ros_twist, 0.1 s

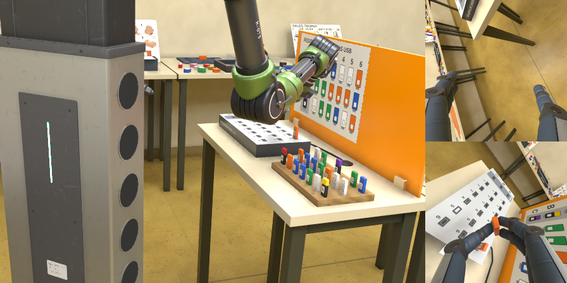R 645 -229 921, 66 45 -60, 72 -16 67, 5, tips 0 -11 144, 12 10 146, -12 11 146. L 510 221 865, 72 0 -69, -69 0 -72, 126, tips 0 75 145, 12 -74 147, -12 -74 147. Base. Camera -800 -544 1263, 89 34 -31, 37 -93 5

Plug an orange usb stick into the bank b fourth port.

right_twist: {linear: {x: 0.066, y: 0.074, z: -0.024}, angular: {x: 1.00, y: 0.49, z: -0.91}}
right_gripper: {position: 0.000}
right_thumb: {thumb_x: 0.000, thumb_y: 0.000, thumb_z: 0.000}
right_index: {index_x: 0.000, index_y: 0.000, index_z: 0.000}
right_middle: {middle_x: 0.000, middle_y: 0.000, middle_z: 0.000}
left_twist: {linear: {x: 0.000, y: 0.000, z: 0.000}, angular: {x: 0.00, y: 0.00, z: 0.00}}
left_gripper: {position: 0.126}
left_thumb: {thumb_x: 0.000, thumb_y: 0.000, thumb_z: 0.000}
left_index: {index_x: 0.000, index_y: 0.000, index_z: 0.000}
left_middle: {middle_x: 0.000, middle_y: 0.000, middle_z: 0.000}
cmd_vel: {linear: {x: 0.000, y: 0.000}, angular: {z: 0.00}}
